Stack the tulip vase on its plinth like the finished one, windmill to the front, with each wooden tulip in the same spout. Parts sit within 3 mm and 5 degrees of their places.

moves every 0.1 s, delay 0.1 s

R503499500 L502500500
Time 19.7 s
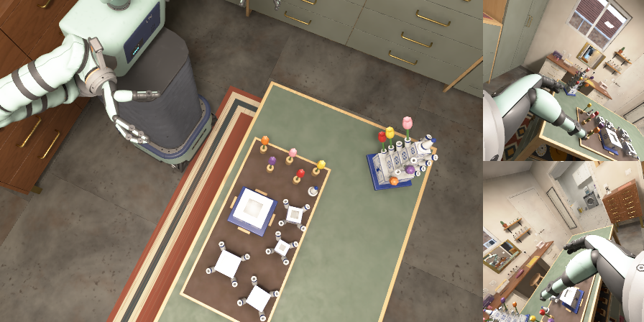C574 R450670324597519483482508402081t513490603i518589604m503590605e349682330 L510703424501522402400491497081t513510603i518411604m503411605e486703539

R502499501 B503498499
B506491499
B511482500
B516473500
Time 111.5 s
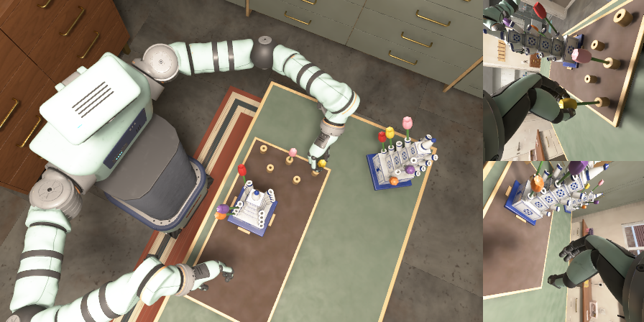C574 R482725240520591464587500549041t512512605i518566606m503566605e390701216 L556743321532589467572500570017t512476604i518445605m504447605e517726399

L501486499
L497483499499501500500
L489482499498503498500
L477483499495506496500
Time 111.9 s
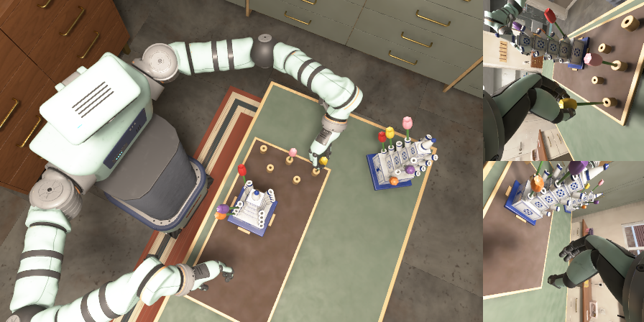C574 R482725240520591464587500549041t512512605i518566606m503566605e390701216 L554736321532588466572500569017t512476604i518445605m503447605e517723399

L467485498493508495500e494498530
L459485498491509495500e493498532
L454483498490511494500
L452482498490512494500
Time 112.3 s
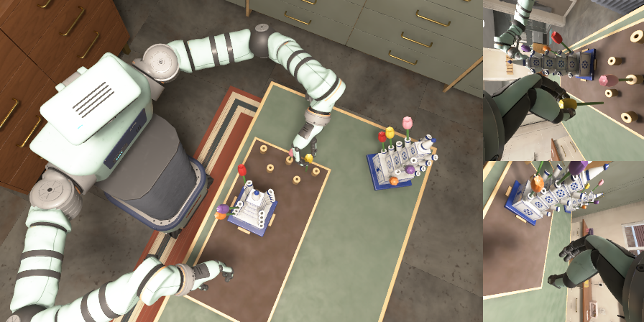C574 R482725240520591464587500549041t512512605i518566606m503566605e390701216 L536726320535579450581501558017t512476604i518445605m503447605e514723410

L452482498490511494500
L452483498490511494500
L453483497490512494500
L455484497490511494500
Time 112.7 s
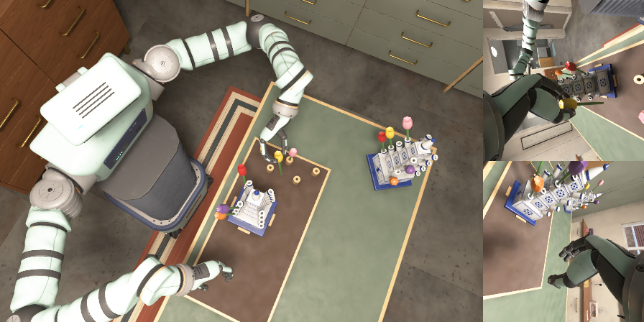C574 R482724240520591464587500549041t512512605i518566606m503566605e390701216 L514718319533567434590499544017t512476604i518445605m503447605e512723416

L459486497490510494500
L465488497492509495500
L474493497494507497500
L486502494496505499500
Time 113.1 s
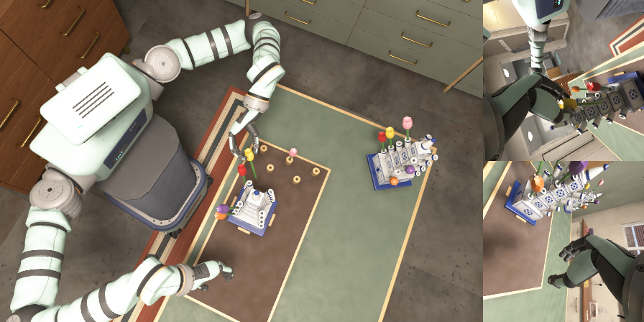C574 R482725240520591464587500549041t512512605i518566606m503566605e390701216 L498712318529556422594496533017t512476604i518445605m503447605e512724416

L496508493
L500506496499501500500
L501503498
hold
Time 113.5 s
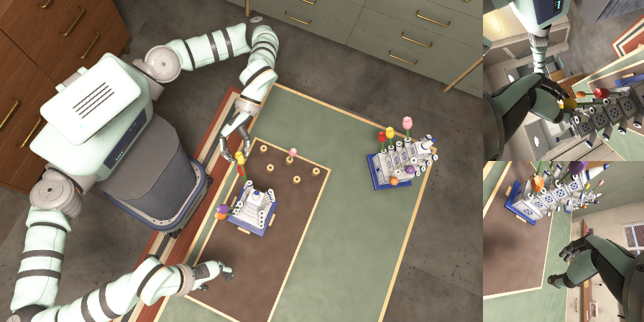C574 R482725240520591464587500549041t512512605i518566606m503566605e390701216 L496714316528554421595496531017t512476604i518445605m503447605e513727415

hold
hold
L502503499
L502504498
